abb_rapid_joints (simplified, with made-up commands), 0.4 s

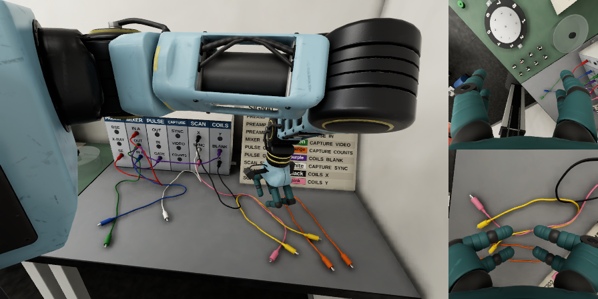R joints 83 140 -118 114 -96 58 162, 101 -560 87, 2 3 -100, 99 -14 2, 26, tips 18 -21 109, 19 21 109, -19 21 109, -19 -21 109. L joints 125 16 -124 69 -50 83 -32, 547 106 361, 0 0 -100, 29 -96 0, 112, tips 19 66 131, 19 -66 131, -19 -66 131, -19 66 131. Torso joints 772. Base. Camera -256 -198 520, 76 -44 -48, -49 -87 3
T_ROB_R: MoveAbsJ [82.8,140.1,-117.6,113.7,-95.9,57.9,161.6], v10, fine, tool0;
T_ROB_R: g_MoveTo 26.1;
T_ROB_R: Set_thumb [18.5,-21.0,109.0];
T_ROB_R: Set_index [18.6,21.3,109.2];
T_ROB_R: Set_middle [-18.6,21.4,109.1];
T_ROB_R: Set_ring [-18.6,-21.4,109.1];
T_ROB_L: MoveAbsJ [124.7,16.0,-124.2,69.2,-50.5,83.3,-32.4], v10, fine, tool0;
T_ROB_L: g_MoveTo 111.7;
T_ROB_L: Set_thumb [18.6,66.1,131.0];
T_ROB_L: Set_index [18.6,-66.1,131.0];
T_ROB_L: Set_middle [-18.6,-66.1,131.0];
T_ROB_L: Set_ring [-18.6,66.1,131.0];
Set_torso [771.6];
Set_base [0.0,0.0,0.0];

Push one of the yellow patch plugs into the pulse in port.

T_ROB_R: MoveAbsJ [74.0,132.0,-128.3,93.6,-74.8,40.1,171.3], v300, fine, tool0;
T_ROB_R: g_MoveTo 26.2;
T_ROB_R: Set_thumb [18.5,-20.9,108.9];
T_ROB_R: Set_index [18.6,21.3,109.5];
T_ROB_R: Set_middle [-18.6,21.6,109.4];
T_ROB_R: Set_ring [-18.6,-21.6,109.5];
T_ROB_L: MoveAbsJ [124.7,16.0,-124.2,69.1,-50.5,83.3,-32.5], v10, fine, tool0;
